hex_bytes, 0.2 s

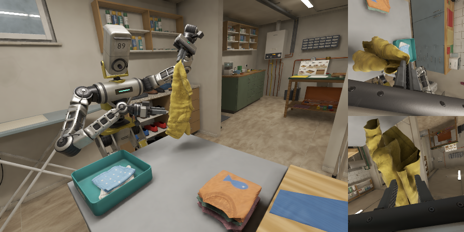R -75 239 816, 96 19 20, -20 0 98, 38. L 29 -8 819, -35 69 -63, -74 -62 -27, 3. Base. Camera 460, -2 31 95, 100 7 0

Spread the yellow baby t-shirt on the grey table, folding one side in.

7F78008B1800800800A87800800800800800800FFF800800800
